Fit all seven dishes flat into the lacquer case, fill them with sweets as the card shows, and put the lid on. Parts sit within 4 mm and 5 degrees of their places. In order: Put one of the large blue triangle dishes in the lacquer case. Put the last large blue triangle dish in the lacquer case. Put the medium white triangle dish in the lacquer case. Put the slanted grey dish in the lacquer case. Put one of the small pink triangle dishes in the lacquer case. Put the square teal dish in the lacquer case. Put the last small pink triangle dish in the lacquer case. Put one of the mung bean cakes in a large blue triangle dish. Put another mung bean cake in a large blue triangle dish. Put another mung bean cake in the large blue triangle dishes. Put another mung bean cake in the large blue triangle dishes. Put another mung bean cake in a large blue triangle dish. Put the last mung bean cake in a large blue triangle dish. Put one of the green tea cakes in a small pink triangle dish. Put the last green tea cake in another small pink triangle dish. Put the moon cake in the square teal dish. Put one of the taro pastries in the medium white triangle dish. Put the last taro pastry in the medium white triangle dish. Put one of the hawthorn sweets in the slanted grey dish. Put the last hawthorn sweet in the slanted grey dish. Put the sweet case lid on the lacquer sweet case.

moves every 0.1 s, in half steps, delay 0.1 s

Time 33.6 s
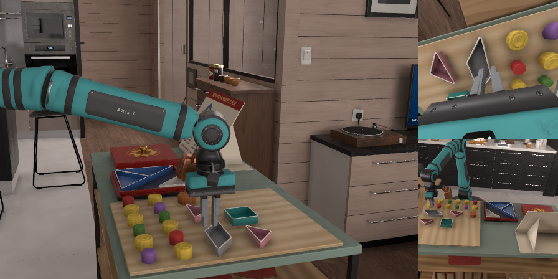C513 R506614506500600500405500470014

hold
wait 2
R498498503
hold
hold
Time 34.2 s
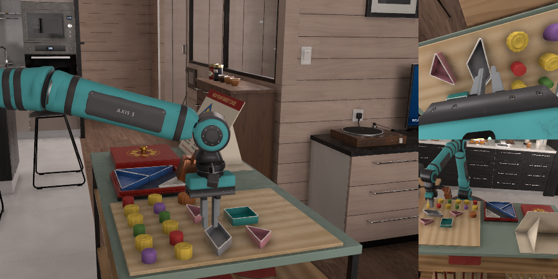C513 R506614506500600500405500470014

hold
hold
R497510500
R498524499
R498540499
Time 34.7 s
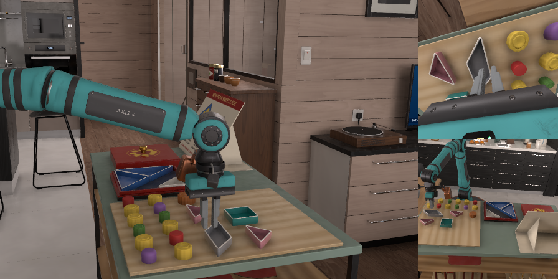C513 R506615506500600500405500470014

R498546499
R497540500
R497530500
hold
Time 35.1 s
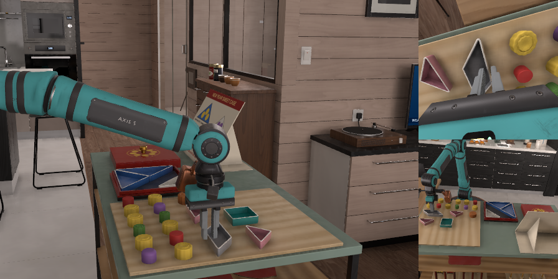C513 R506622506500600500405500470014

hold
hold
R500498500500500500486
hold
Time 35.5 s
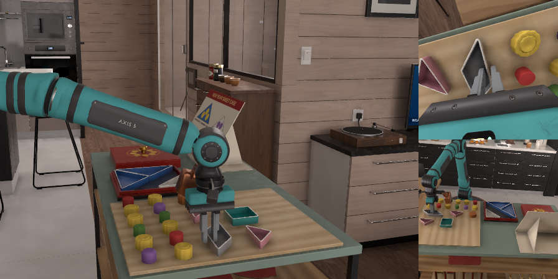C513 R506623506500600500405500470006

hold
R497498500
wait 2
R497484500
R498468503
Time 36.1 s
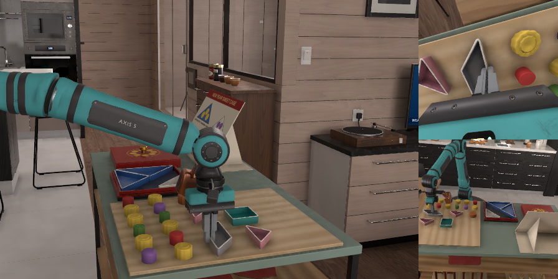C513 R506623506500600500405500470002

R493438517
R486420537
R474422577
R462440615
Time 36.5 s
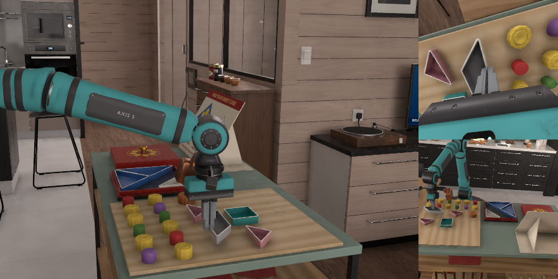C513 R505613511500600500405500470002

R454464644
R450482656
R448492659
R446496658
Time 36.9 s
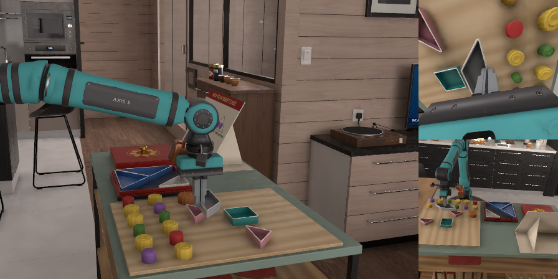C513 R497608535500600499405500470002

R446496658
R448496659
R448498659
R447498661
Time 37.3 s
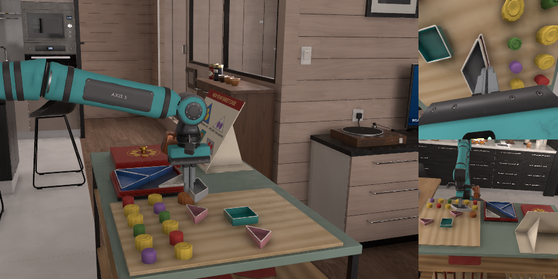C513 R489608560500600499404500470002

R448498659
R448498659
R448498659
R448498659
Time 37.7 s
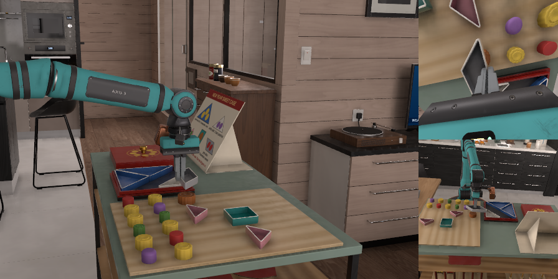C513 R481608586500600499405500470002

R446498658
R448498657
R450504653
R454510644
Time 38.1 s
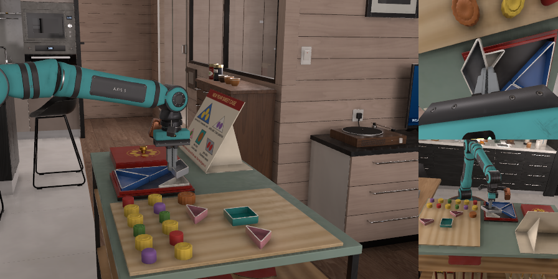C513 R473609611500600499405500470002

R461518617
R470526587
R480526552
R490522527
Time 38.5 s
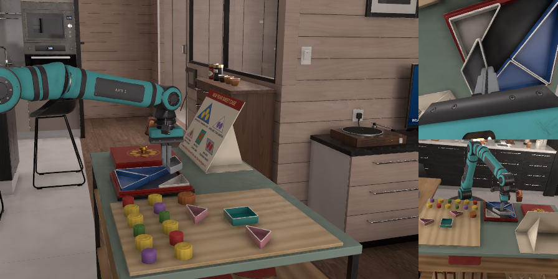C513 R468613628500600499405500470002

R496512509
hold
hold
hold
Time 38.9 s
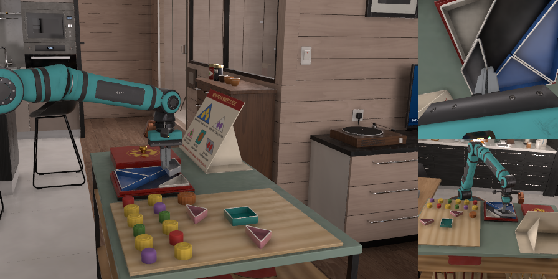C513 R468614629500600500405500470002

R498496499
hold
hold
R500496497
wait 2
R500498497
R500502497
R500506497
R498510499500498500500
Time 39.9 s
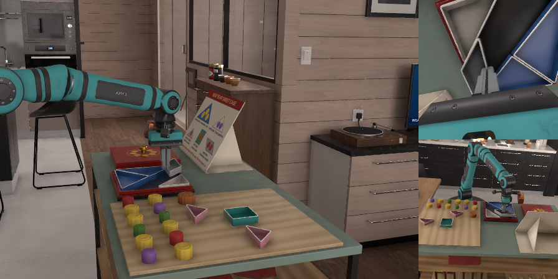C513 R468615629500600500405500470002

R498512499
R498512499
R498512499501500498500
R498512499
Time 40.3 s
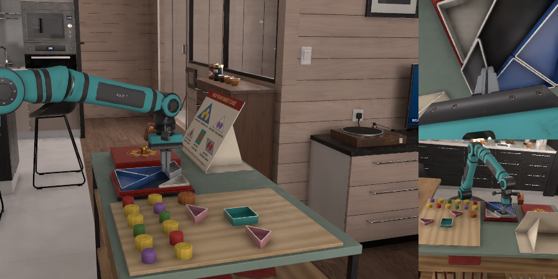C513 R468618629500600500405500469002

R498510499
R499510502
R499510502
R499512502
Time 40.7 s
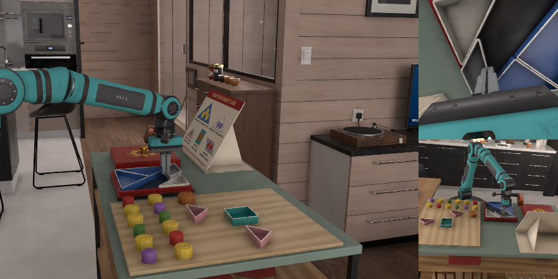C513 R468620630500600500405500470002

R500510500
R500506500
hold
hold
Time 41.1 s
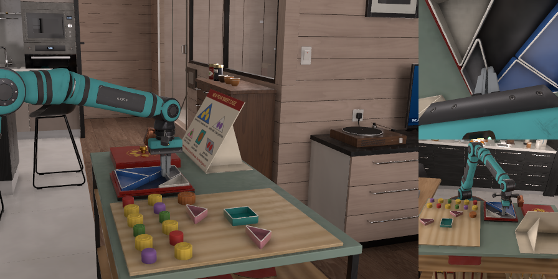C513 R468621630500600500405500470002

hold
R498496499
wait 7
R498496499500500500511
hold
hold
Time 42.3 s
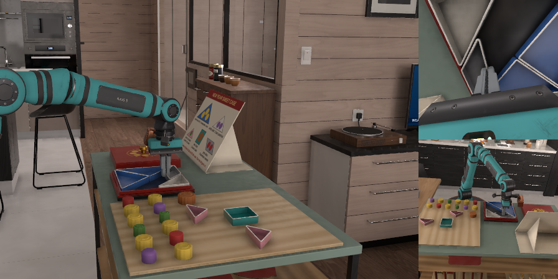C513 R468621630500600500405500470013

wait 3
R500484497
R502468494
R513444478500496500500
R527428455500492500500
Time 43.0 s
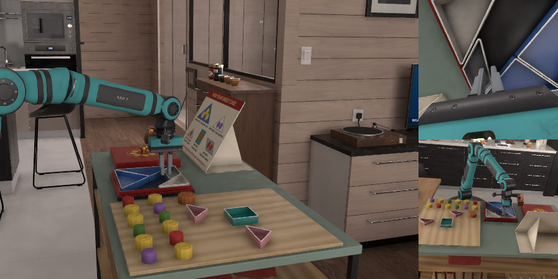C513 R468619630500600500405500470013

R550432420500484500500
R569448389500478500500
R581472369500474500500
R588486359500472500500
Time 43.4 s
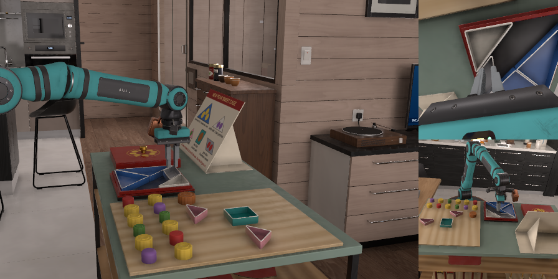C513 R478609615500600500409500459013

R589494357500472500500
R590496356500472500500
R590498356498472499500
R589498354498472499500
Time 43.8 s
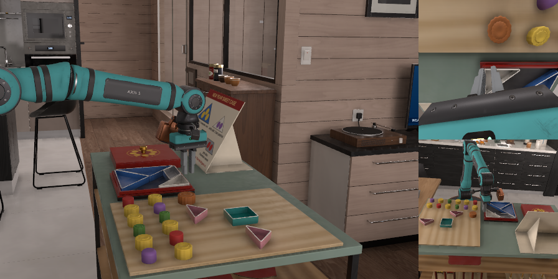C513 R492609592500600501416500445013

R589498354498472499500
R589498354498472499500
R591498354498472499500
R591498354498472499500
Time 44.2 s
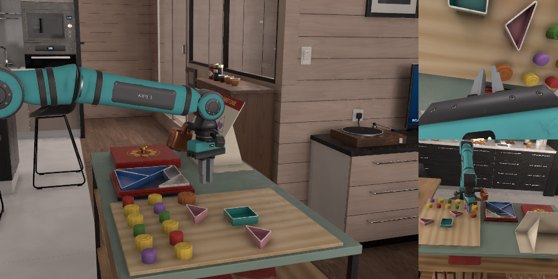C513 R507609569500600501426500433013

R591498354498472499500
R590498356498472499500
R590500356498472499500
R590498356498472499500
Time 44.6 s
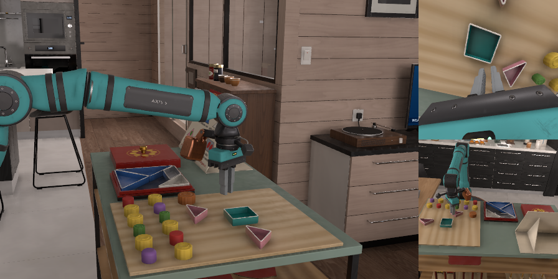C513 R521609546500600501437500422013

R588502359498472499500
R582508367498474499500
R568516391498478499500
R552522417498484499500
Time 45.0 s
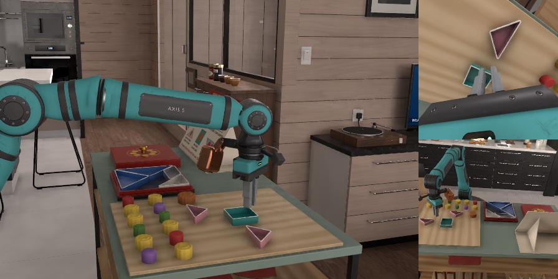C513 R535610525500600500450500414013

R531522449500490500500
R517520473
R505512489
hold
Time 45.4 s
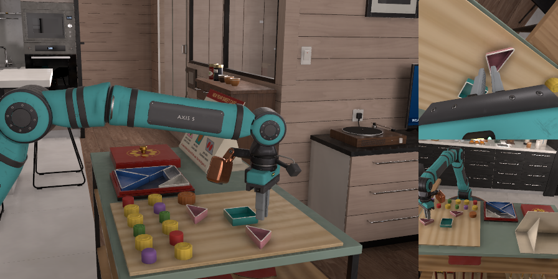C513 R539613518500600501454501411013

R498500499498500499500
hold
hold
hold
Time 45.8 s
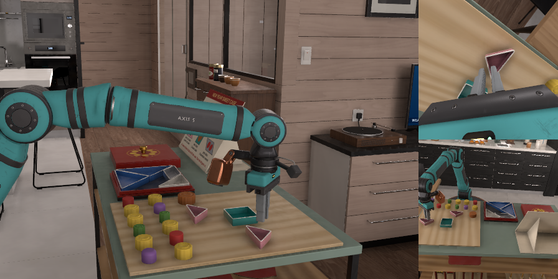C513 R539614518500600500454500411013

hold
hold
R499498502
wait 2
R497510500
R497524500
R497540500
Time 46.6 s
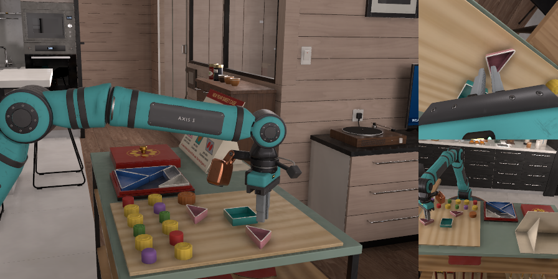C513 R539615518500600500454500411013

R497546500
R497540500
R497528500
R497514500
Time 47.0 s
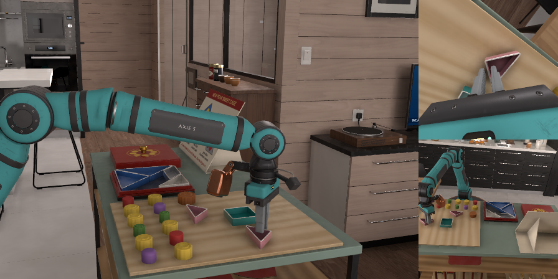C513 R539622518500600500454500411013

hold
hold
R498498499500498500486
hold
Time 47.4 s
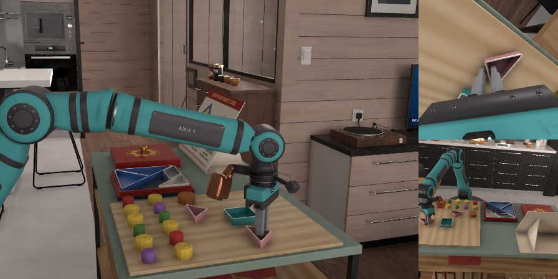C513 R539623518500600500454500411012

hold
R500496500500500500500
hold
hold
R497498500
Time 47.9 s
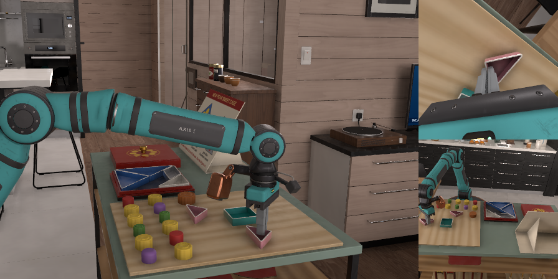C513 R539623518500600500454500411002

hold
hold
R497482500
R496464502500502500500
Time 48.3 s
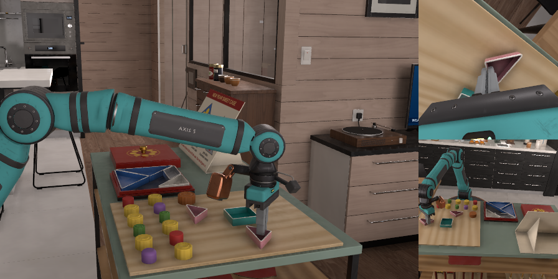C513 R539623518500600500454500411002

R486436517500516500500
R471418534500532500500
R452424561500556500500
R435444581500574500500
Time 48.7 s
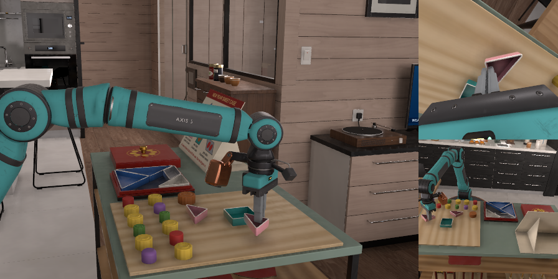C513 R536613523500600500442500419002

R423468595500586500500
R418484601500590500500
R418490601501592498500
R418494601501594498500
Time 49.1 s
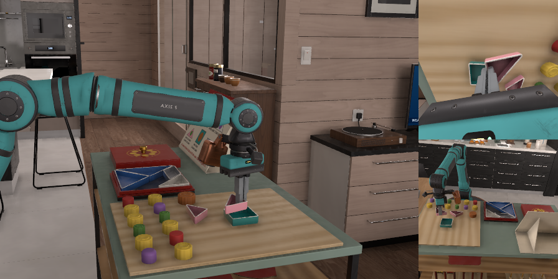C513 R524609538500600499410500456002

R417496600503594500500
R417496603502594501500
R418496601502594501500
R418496601500594500500
